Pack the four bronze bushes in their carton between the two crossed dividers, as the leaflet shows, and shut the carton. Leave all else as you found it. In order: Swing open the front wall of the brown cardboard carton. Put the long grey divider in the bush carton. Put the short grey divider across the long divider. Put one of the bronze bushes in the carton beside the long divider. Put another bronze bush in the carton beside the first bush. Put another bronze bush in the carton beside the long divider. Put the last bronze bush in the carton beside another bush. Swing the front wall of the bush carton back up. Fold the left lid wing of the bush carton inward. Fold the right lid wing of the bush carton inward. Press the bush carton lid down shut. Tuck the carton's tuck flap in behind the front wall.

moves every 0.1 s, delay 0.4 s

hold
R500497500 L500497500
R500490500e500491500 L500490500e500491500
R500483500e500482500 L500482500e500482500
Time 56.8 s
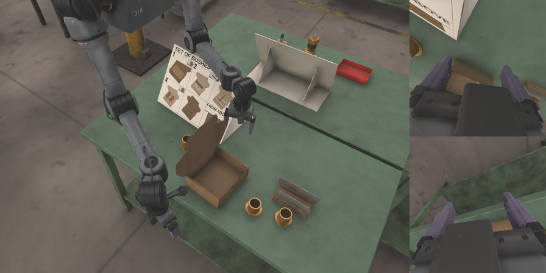C551 R473744354509600501432505573094e433687435 L539741456498600496596501471094e495689537

R500479499e500478500 L500479499e500478500
R500482500e501479500 L500482500e500479500
R500488500e501485500 L500488500e500485500
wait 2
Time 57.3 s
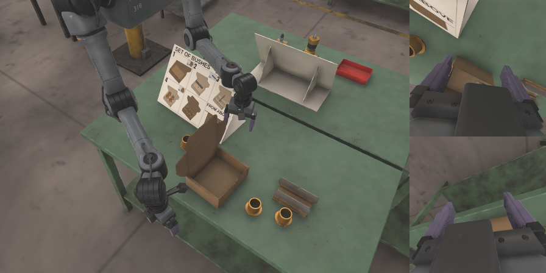C551 R473739354509600501432505573094e433683435 L539735456498600496596501471094e495685537

hold
R500499500
hold
R500498501498498500460 L502498502500502499460
R502495502493494499460 L506493505499508495460
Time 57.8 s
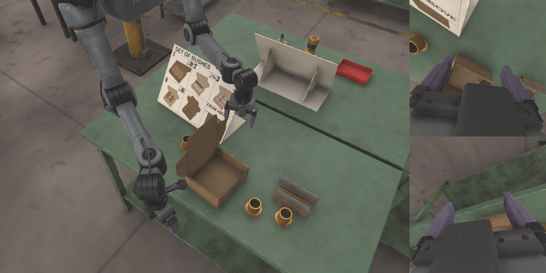C551 R473734354509600501432505573094e433677435 L539731456498600496596501471094e495679537

R504493504488490497460 L510488510499514491460
R505490506484485497500 L515483514500519487500
R506487506481482497500 L518480514501523485460
R507486505479481498460 L518478514502524484460
R507485506479480499462 L518477514503524483474
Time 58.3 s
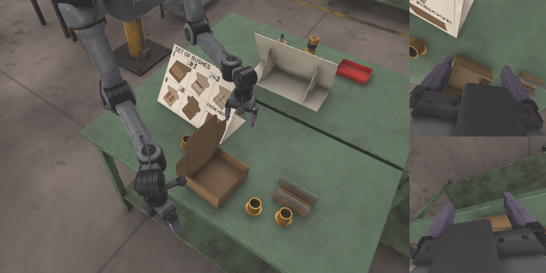C551 R473733354511599494428512568094e432678438 L541729457503600495593495463094e496679539

R507484508479480500500 L518478514504524483500
R508484509480480501500 L518478514505523483500
R508484509480480502500 L517478514506523484500
R508484510481479503500 L517479515508524484500
R508483512481478504500 L517479516508524484500
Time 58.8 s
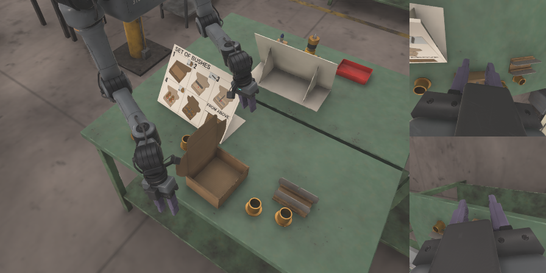C551 R477725358522591464411534530034e425682456 L550717465530595492563474427032e507680554

R509482513482478505500 L518480518508524485500
R509482515483478505500 L517481519509524486500
R510482516484477506500 L517482521508524486500
R510482519486476506500 L517484525507525487500
R511481521488475506500 L518486528507526488500e526458546
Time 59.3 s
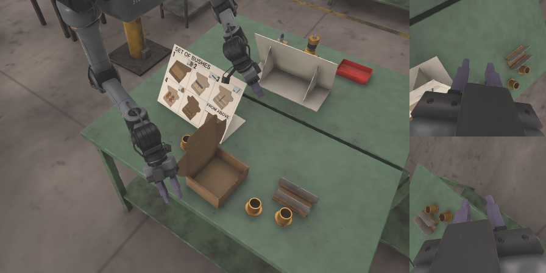C551 R481716364537575445407530479032e412683468 L560705474553583484514473405032e525672570

R511480523491474505500 L517489531505526490500e526444551
R512479525493474504500 L517492535503526491500e519434557
R513479529494473502500e485498480 L517495541501526491500
R512479529496474500500 L516495542499525492500
R509482525498479499500 L514496536497520493500
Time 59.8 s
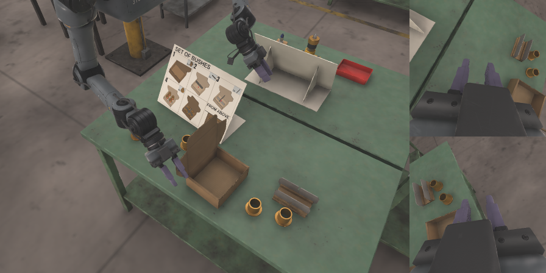C551 R487705374555565447425509434032e398681470 L569696488562572467462490408032e539655592

R507487519499484499500 L510497527497514495500
R503493509 L505499514498508497500
R501498501500498500500
L501501500500500500500
hold
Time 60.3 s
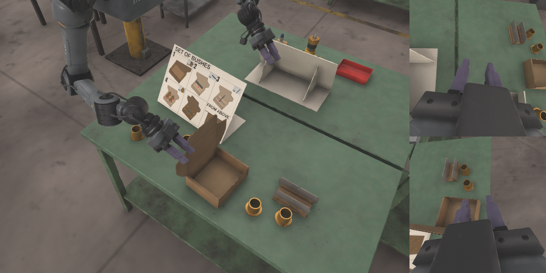C551 R493694389573562470462500408032e390680460 L577694509552563443426500432032e541621620

hold
B500500499
B501500494
B502500486
B503499477
B504499468
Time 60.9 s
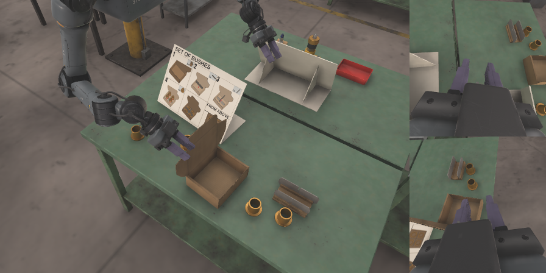C551 R493693390574561473466500406032e389679457 L577694511551562440423500436032e540616623

B506499460
L500499500 B507498453
B507498446
B508498440
R500500500 B509498434
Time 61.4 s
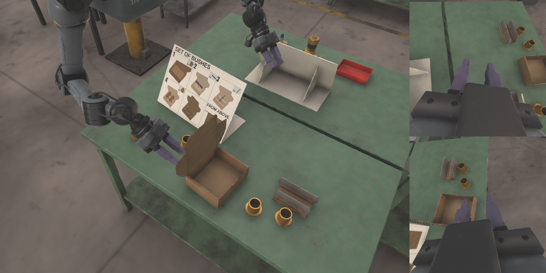C551 R483693385572561467458500409032e386679459 L577694498545562436418500442032e548617615

B509497430
B510497425
B511497422
B511497421
B510497420
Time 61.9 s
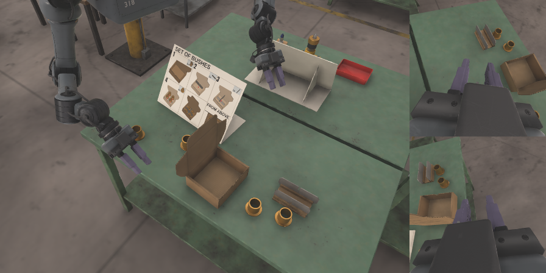C551 R455693375562561451439500421032e378679469 L573693464530562427407500462032e569616586

B510497420
B511497421
B511498423
B510498426
B509497430
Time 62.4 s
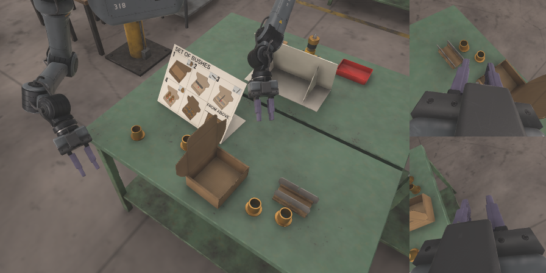C551 R415693372545561435418500443032e369679485 L554693422506562421400500492032e587616540

B509497435
B508498441
B507498447
B506499454
B505499461
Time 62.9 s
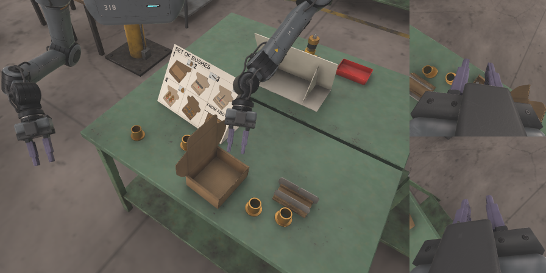C551 R379693381525561425405500469032e367679502 L526693389484562423402500520032e591616492

B504499469
B503499478
B502500487
hold
hold
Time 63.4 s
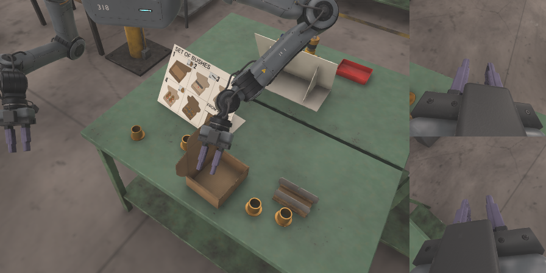C551 R358693391511561422401500487032e368679513 L503693373470562427407500538032e586616460

hold
hold
L501502501500500500496
L507511505502502499500
L513522511504504498500
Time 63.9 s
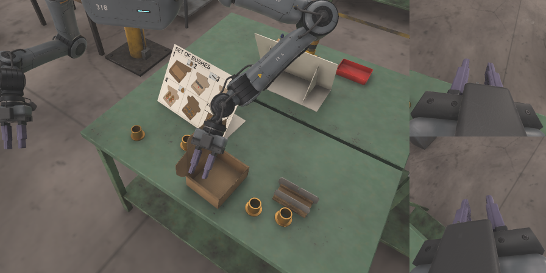C551 R354693394508561421401500490032e368679516 L499693370468562428409500541032e584616453

L520532516505505496500
L524540520507506495500
L527544522508507495500
L528545522507507496500
L528545523507507496500
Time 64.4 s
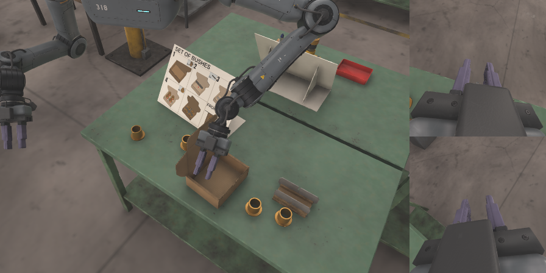C551 R354693394508561421401500490032e368679516 L503700373466565432411500545028e584615454

L527545523508507495500
L527544522508507495500
L526542521507506495500
L522535518506505496500
L516526513505504497500
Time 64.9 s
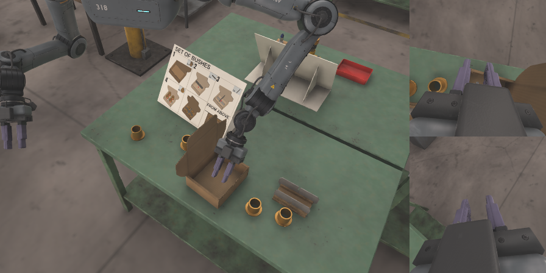C551 R354693394508561422401500490032e368679516 L518725386465577446417501556028e585616456

L509514507
hold
L500500500
hold
hold
